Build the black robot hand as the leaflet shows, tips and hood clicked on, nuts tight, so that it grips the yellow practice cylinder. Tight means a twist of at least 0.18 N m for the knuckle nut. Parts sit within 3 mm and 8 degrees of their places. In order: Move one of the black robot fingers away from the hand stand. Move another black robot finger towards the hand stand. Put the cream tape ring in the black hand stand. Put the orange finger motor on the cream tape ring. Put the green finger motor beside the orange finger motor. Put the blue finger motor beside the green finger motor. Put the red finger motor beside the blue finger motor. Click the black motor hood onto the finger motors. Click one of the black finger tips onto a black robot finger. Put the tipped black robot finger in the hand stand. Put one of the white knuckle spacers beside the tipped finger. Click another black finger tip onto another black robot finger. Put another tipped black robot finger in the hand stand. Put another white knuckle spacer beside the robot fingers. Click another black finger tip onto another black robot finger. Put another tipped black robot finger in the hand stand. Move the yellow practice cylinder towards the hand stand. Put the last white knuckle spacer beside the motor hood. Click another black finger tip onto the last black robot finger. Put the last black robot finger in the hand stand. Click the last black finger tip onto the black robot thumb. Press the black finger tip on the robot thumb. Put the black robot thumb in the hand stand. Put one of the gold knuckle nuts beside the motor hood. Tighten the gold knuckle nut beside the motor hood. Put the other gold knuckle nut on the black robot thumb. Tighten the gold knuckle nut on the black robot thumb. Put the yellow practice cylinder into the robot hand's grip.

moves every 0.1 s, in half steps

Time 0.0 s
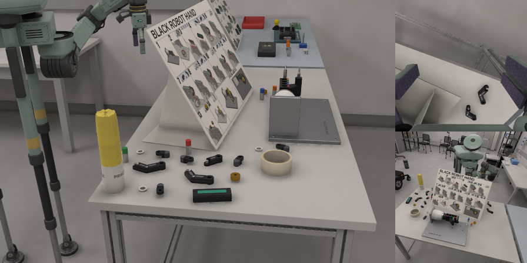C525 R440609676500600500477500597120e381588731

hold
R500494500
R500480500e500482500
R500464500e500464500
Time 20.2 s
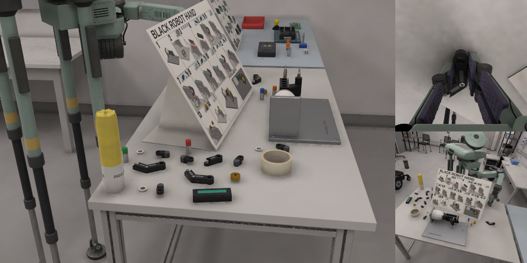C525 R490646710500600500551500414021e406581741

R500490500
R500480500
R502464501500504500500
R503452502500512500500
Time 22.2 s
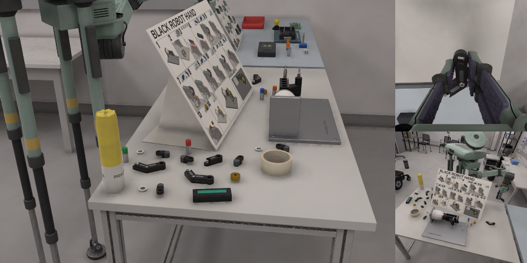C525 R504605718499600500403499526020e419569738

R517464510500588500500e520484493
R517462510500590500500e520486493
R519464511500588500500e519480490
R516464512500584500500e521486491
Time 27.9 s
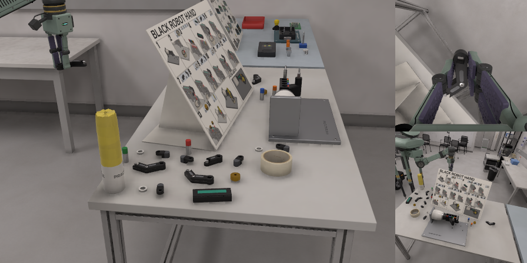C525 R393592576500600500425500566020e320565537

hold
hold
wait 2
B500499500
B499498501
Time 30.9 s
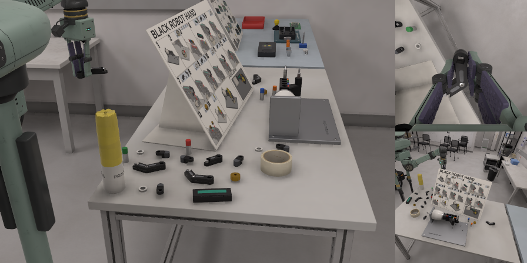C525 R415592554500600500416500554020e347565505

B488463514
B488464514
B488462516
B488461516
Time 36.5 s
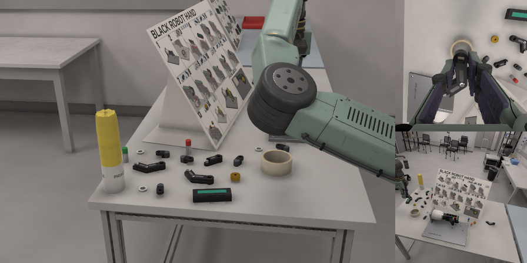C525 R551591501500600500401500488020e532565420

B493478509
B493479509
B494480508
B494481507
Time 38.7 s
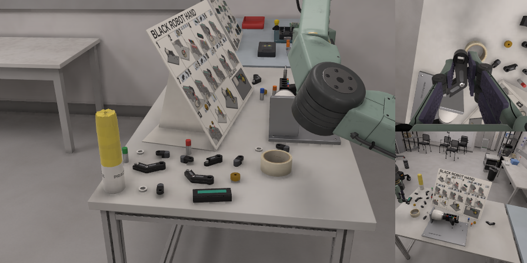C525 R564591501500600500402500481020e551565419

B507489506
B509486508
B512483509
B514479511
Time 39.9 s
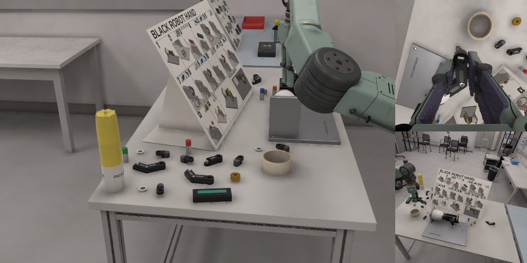C525 R559591527500600500405500468020e557565443

B528458522
B529457522
B530456523
B529456524
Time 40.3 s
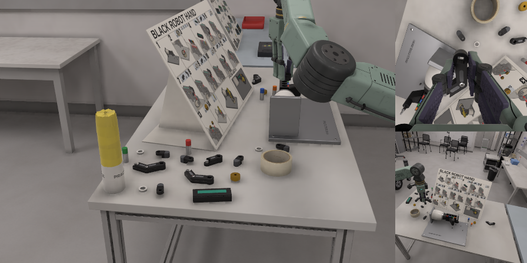C525 R556591539500600500407500463020e559565456

B529457523
B529457523
B529457523
B528458522
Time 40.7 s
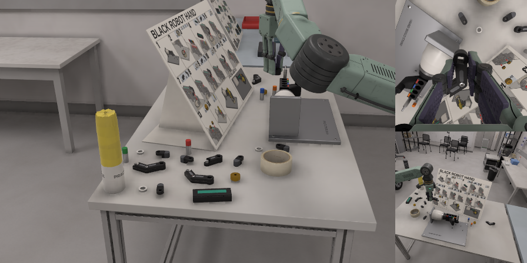C525 R551592554500600500410500456020e560565470

B527459521
B525461521
B524464520
B522466518
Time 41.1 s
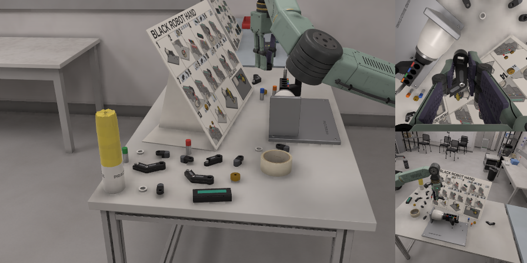C525 R547591564500600500413500451020e560565482

B521468517
B519472515
B517475513
B515477512
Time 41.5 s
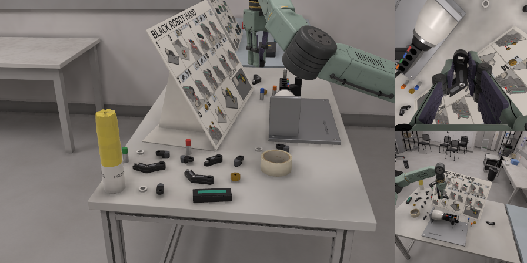C525 R542591573500600500416500446020e560565491

B512481510
B510484508
B508488506
B505492504
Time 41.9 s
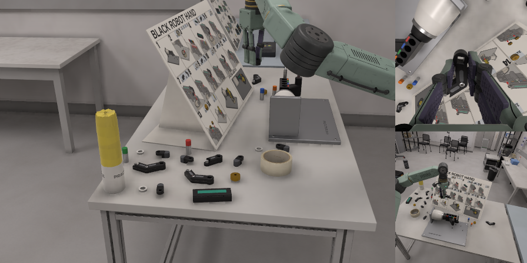C525 R540591577500600500417500444020e559565496

B503496503
hold
hold
hold
hold
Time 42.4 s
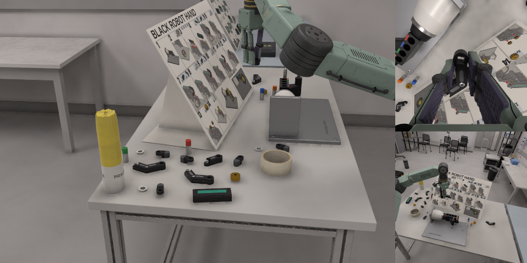C525 R539591577500600500417500444020e559565497

R506504513500494500500
R513512530500488500500
R522524554500476500500
R530534575500466500500
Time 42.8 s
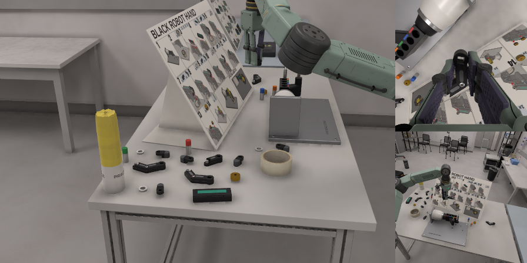C525 R541593582500600500421500439020e558565501

R539542596500458500500
R544548611502454501500
R547550615502450501500
R548550613502450501500
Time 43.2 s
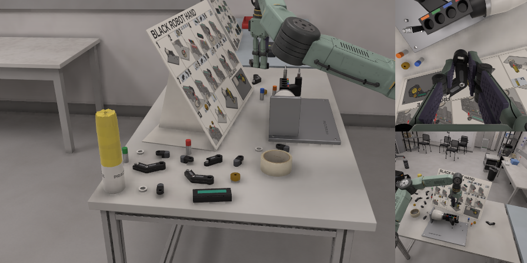C525 R551604606500600499449499414020e557565520

R552550611502450501500
R556550606503450502500
R567552604503450502500
R575552594503450499500
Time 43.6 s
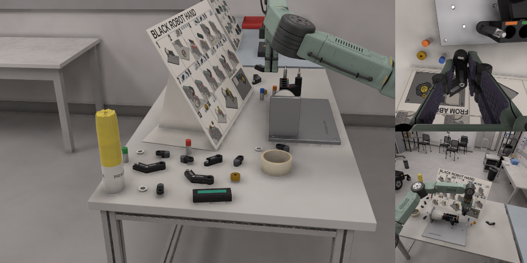C525 R563615630500600499484499401020e561567541

R581550588503450499500
R588550588502450501500
R589550586502450501500
R588550583503450499500
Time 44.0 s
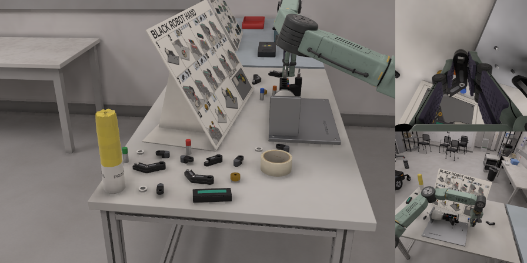C525 R579625646500600499517499401020e568571560

R581546577503456499500
R569538565502462501500
R551528548502472501500
R531518530502482501500
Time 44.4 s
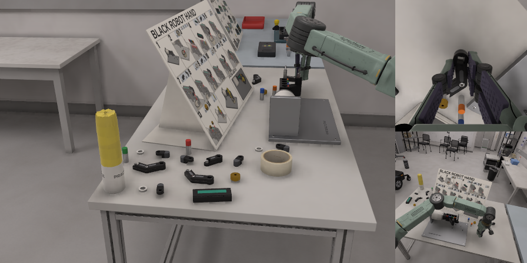C525 R597635663500600499548500412020e578575575

R511508513
hold
R500500500
hold
R500502500
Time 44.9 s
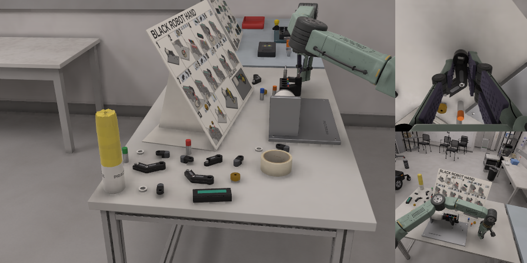C525 R598636664500600500551500414020e579575576

R500508500
R500516500
R500528500
R500536500
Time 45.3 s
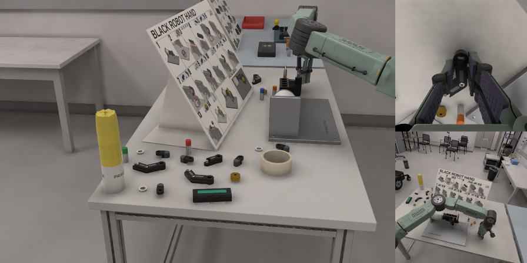C525 R598638664500600500551500414020e579577576

R500536500501500498500
R500530500
R498520499
R500510500
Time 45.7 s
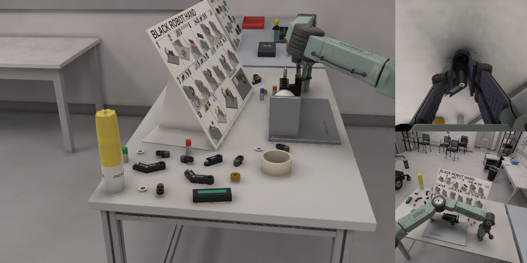C525 R598646664500600500551500414020e578580576

hold
hold
R500500500
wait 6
R499498502500500500514
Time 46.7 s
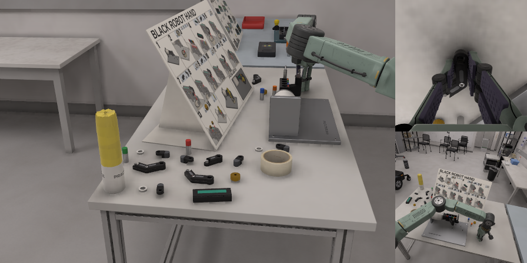C525 R598646664500600500551500414021e578581576

R499498502500500500510
R500500500
hold
hold
hold
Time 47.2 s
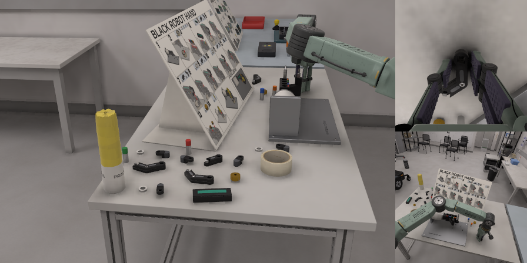C525 R598646665500600500551500414031e578581576

R500490500
R500478500
R498460496
R495444488500500500514
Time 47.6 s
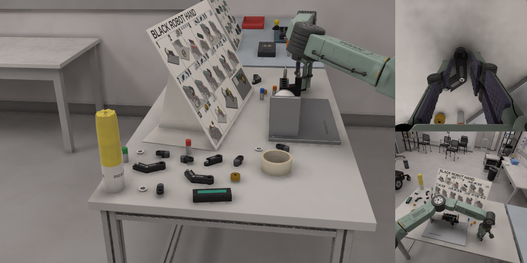C525 R598642664500600500551500414031e578578576

R492430474500502500500
R486418457500504500500
R476416438500506500500
R472416421498508499500
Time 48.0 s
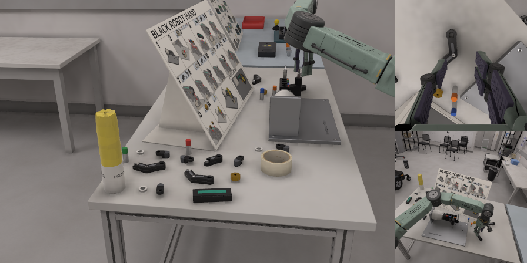C525 R596627657500600501549501413045e573569567

R469416413498508499500e471446418
R470416409497510501500e470462420
R467424405497510501500e465486420
R464432403498510499500e467488414
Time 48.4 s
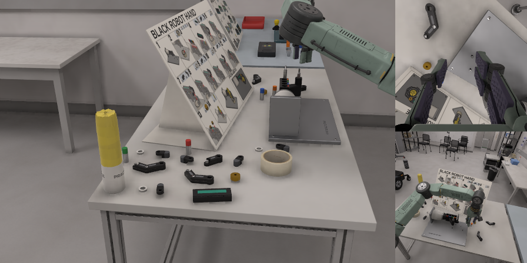C525 R589609638500600501543501410045e566561549

R462452397498508499500
R462468390498508499500
R459484384497510498500
R458496381497510498500
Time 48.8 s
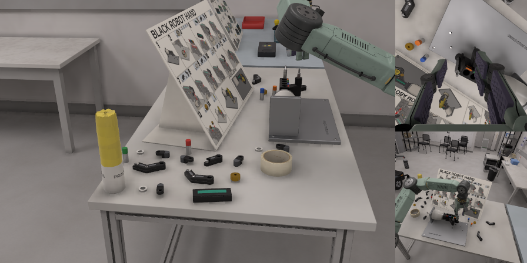C525 R580599612500600501536501407045e560560526

R457502378498508499500e489512378
R457502378498508499500e502508376
R457502378498510499500
R455502377498510499500
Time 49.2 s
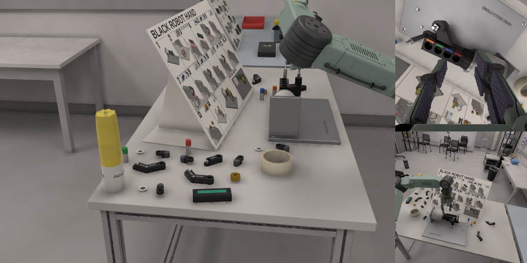C525 R571599586500600502529502404045e560563499

R455502377498508499500e523526384
R457506378496508500500e544502380
R460516382497510501500e553502385
R460530389498510499500e558508392
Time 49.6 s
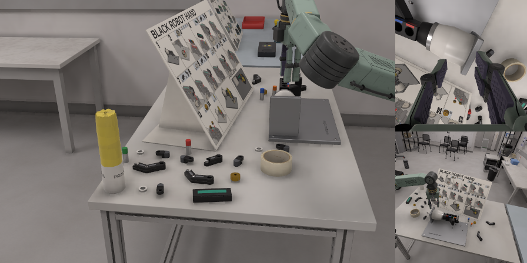C525 R563600563500600501524501403045e568566473

R461550392498510499500e560520401
R463562396498508499500e564520410
R466570399498508499500e566522418
R465570404500508500500e557540429
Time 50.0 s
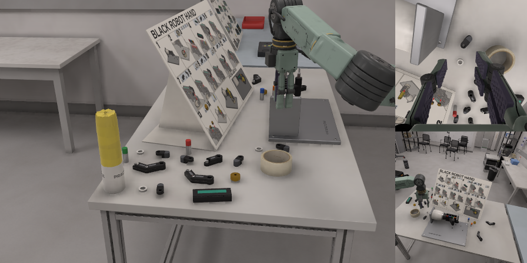C525 R554613537501600501516501401045e582571453

R471564414499508502500e544554444
R475556428497508501500e537546457
R482540448
R488524468500502500500
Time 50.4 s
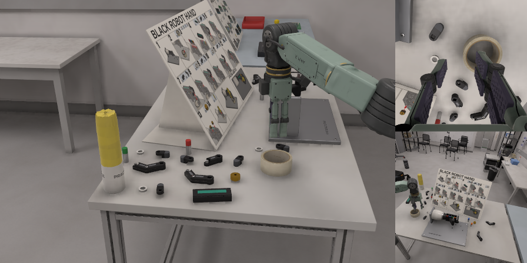C525 R549625521501600500511500401045e591581442

R495510485
hold
hold
hold
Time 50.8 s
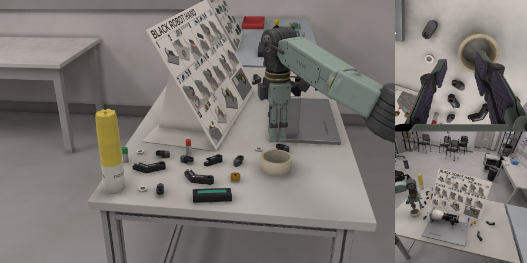C525 R548627519500600501510501401045e592582441

hold
R500510500
R500520500499500502500
R500536500
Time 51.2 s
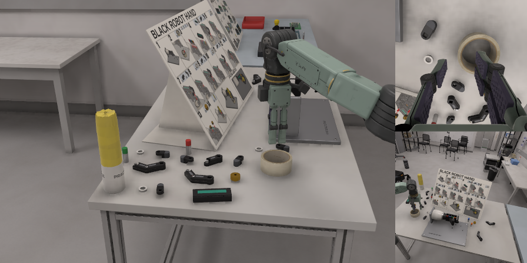C525 R548629519500600500510500401045e592583441

R500548500
R500552500
R501548498
R500536500
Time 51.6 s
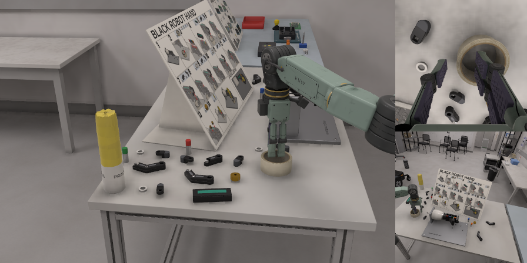C525 R548640519500600500510500401045e592588440

R500522500
R500510500
hold
hold
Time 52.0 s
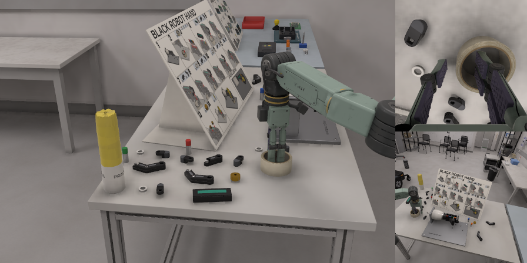C525 R548643519500600500510500401045e592590440

R500500500500502500460
R500500500500502500460
R500500500500500500460
R500500500500500500463
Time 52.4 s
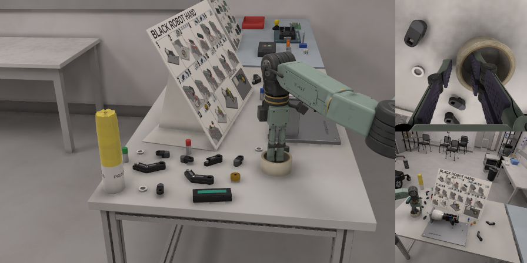C525 R548643519500600500510500400025e592590440

hold
hold
hold
hold
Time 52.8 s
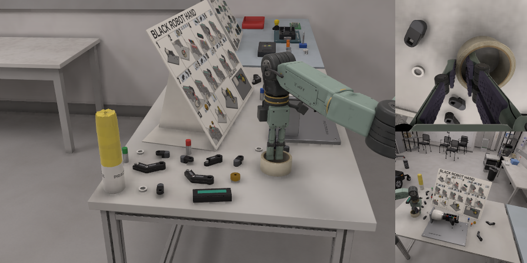C525 R548643519500600500509500400015e592590440

hold
hold
R500490500
R502480501
R505464503
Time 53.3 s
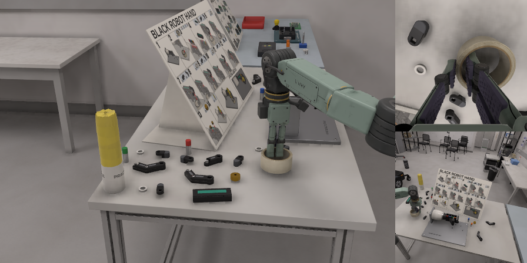C525 R548640519500600500509500400015e592589440

R513454510498502499500
R532448525498504499500
R552452542500508500500
R572464555500512500500
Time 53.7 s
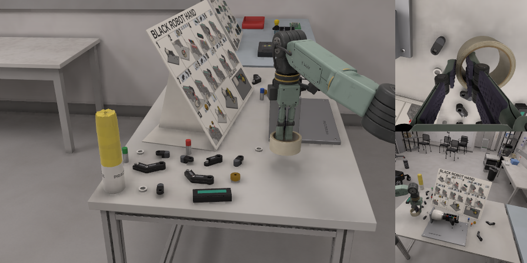C525 R557629526499600500505500400015e590583442

R588474567500514500500
R597478577501514498500
R600480579501514498500
R599480576499516497500e450454563
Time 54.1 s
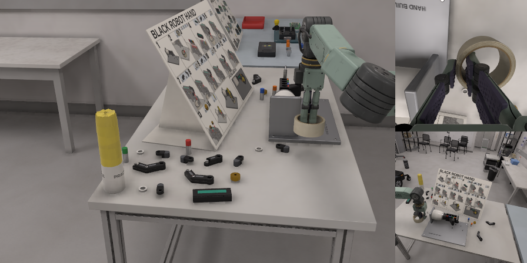C525 R575625540498600499496499400015e582575451

R599480576499516497500e449446577
R600480579502516497500e451446589
R600480579502516497500e440464608
R600480579501514498500e435476629
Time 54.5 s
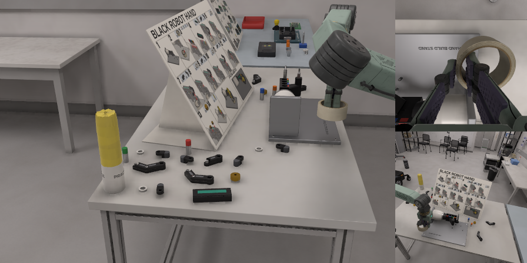C525 R599620558499600499483499402015e571564471

R599480580501514498500e435490649
R591482583501516498500e444504661
R577488583502516497500e463506656
R547502590501516498500e482500635
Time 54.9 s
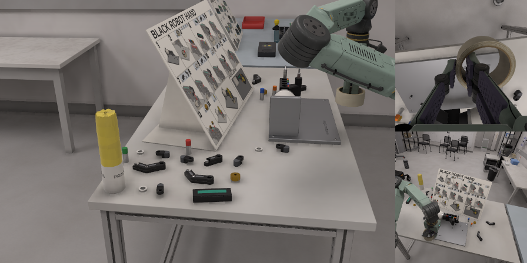C525 R617617576499600499471499404015e559562504

R516514597501516498500e487520615
R480526602503516499500e485550598
R456534608503514499500e487552578
R447540608502514501500
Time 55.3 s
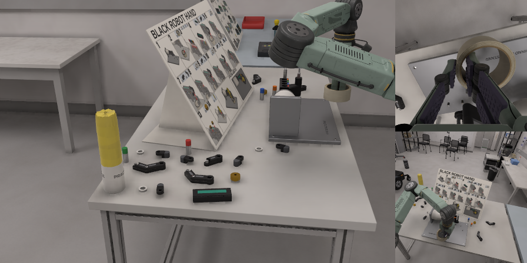C525 R613621595500600499462499408015e557569526

R445540607502514501500e505516559
R447538599502514501500e508510553
R455530582503512502500
R469522558503508502500
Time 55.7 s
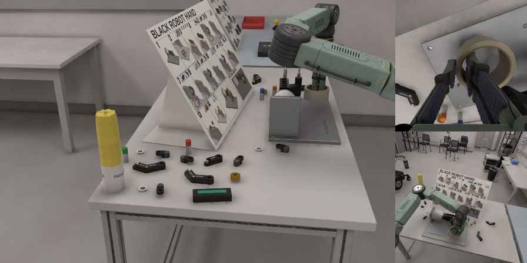C525 R602630617500600499452499412015e558573538

R479514536502504501500
R488508516502502501500
hold
hold
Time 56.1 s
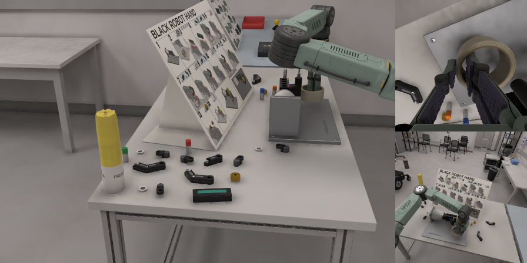C525 R600631620499600500451499413015e558574541

hold
R497508501
R494518503
R485528503
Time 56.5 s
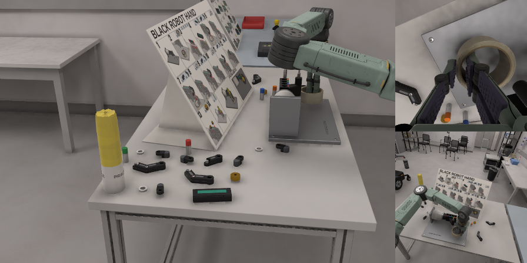C525 R599634621500600499451499413015e558575541

R476532502501500498500
R466526503
R459516507
R458508508
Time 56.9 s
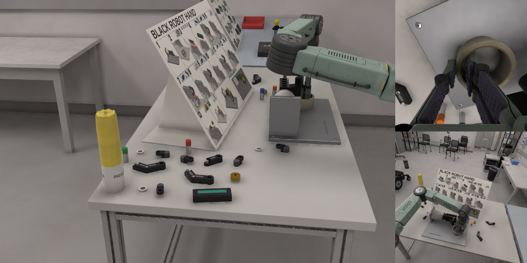C525 R591639622501600500451500413015e556579538

R464504507
R476504502
R488504500
hold
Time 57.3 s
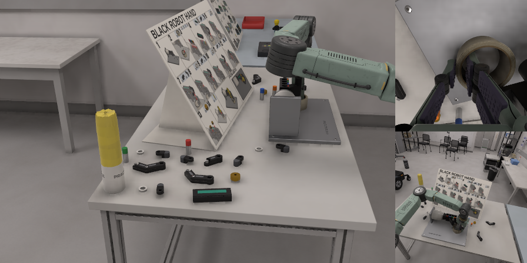C525 R587640622500600500451500413015e556580537

hold
hold
R500500500500500500514
R500500500500500500513
hold
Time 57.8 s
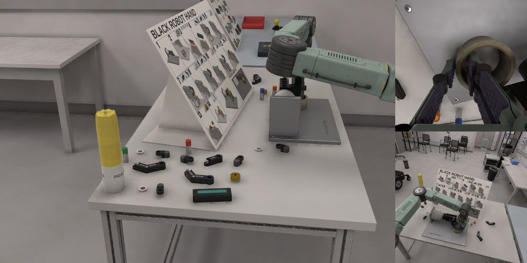C525 R587640622500600500451500413019e556580537

hold
hold
hold
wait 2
R500490500
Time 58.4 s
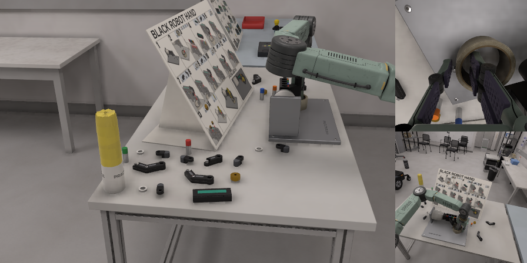C525 R587640622500600500451500413028e556580537

R502478501
R502462501
R507448504
R523444513500498500500
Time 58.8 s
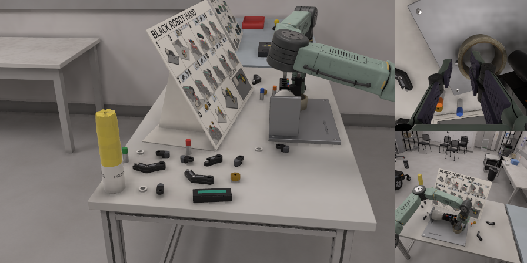C525 R588630623500600500451500413028e557576538

R545450526500496500508
R570466538499492502500
R591480550500490500500
R607492559500490500500
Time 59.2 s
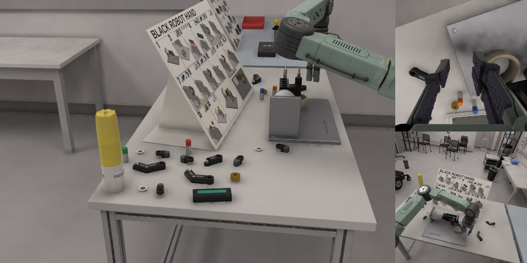C525 R601624631500600500456500410036e563571549

R612496562500490500500
R615498562500488500500
R615498562503488499500
R616498563503488499500
